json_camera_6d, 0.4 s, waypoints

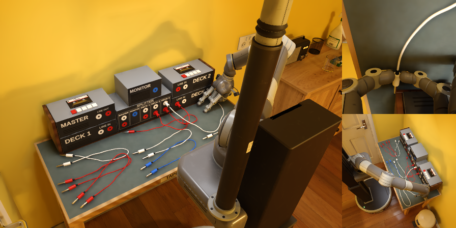R 256 -65 1670, -20 69 69, -82 27 -51, 7, tips 0 -20 157, 30 111 168, 0 11 158, -30 107 170. Camera 996, 4 -78 -63
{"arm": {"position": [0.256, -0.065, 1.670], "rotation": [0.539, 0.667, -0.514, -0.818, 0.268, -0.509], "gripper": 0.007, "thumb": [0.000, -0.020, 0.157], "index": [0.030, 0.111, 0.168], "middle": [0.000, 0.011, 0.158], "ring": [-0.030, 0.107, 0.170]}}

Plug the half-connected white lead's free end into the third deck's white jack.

{"arm": {"position": [0.260, -0.061, 1.665], "rotation": [0.541, 0.667, -0.512, -0.817, 0.273, -0.508], "gripper": 0.000, "thumb": [0.000, -0.009, 0.152], "index": [0.030, 0.106, 0.171], "middle": [0.000, -0.004, 0.150], "ring": [-0.030, 0.098, 0.175]}}
